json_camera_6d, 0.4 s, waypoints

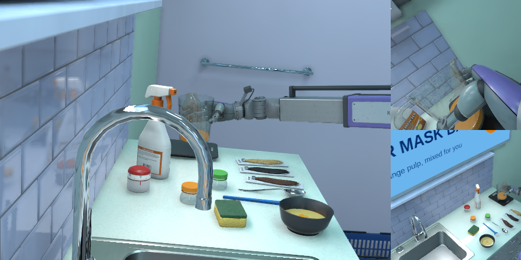R 8 -47 1750, -68 38 -63, -73 -30 61, 93, tips 16 -13 121, 20 113 114, 3 105 122, -13 103 120, -28 99 100. Camera 1436, 9 -96 -25
{"arm": {"position": [0.008, -0.047, 1.750], "rotation": [-0.041, -0.875, -0.483, -0.734, -0.302, 0.609], "gripper": 0.093, "thumb": [0.016, -0.013, 0.121], "index": [0.020, 0.113, 0.114], "middle": [0.003, 0.105, 0.122], "ring": [-0.013, 0.103, 0.120], "little": [-0.028, 0.099, 0.100]}}

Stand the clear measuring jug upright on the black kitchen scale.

{"arm": {"position": [0.006, -0.050, 1.773], "rotation": [-0.046, -0.876, -0.481, -0.722, -0.303, 0.622], "gripper": 0.092, "thumb": [0.016, 0.019, 0.122], "index": [0.020, 0.094, 0.120], "middle": [0.004, 0.090, 0.124], "ring": [-0.012, 0.099, 0.121], "little": [-0.028, 0.099, 0.100]}}
